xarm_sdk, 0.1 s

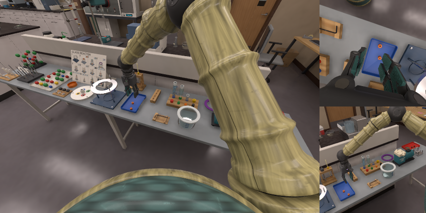R 771 195 168, 0 -1 -100, 32 95 -1, 46. Base. Head 0 46. Camera 130 0 693, 70 0 -72, 0 -100 0
arm.set_servo_cartesian([770.8, 195.2, 167.7, -179.6, 0.1, 161.0])
arm.set_gripper_position(348)
base.move(0.0, 0.0, 0.0)
head.move(0.1, 45.9)

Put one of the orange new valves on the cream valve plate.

arm.set_servo_cartesian([776.0, 220.3, 124.4, -180.0, 0.3, 161.0])
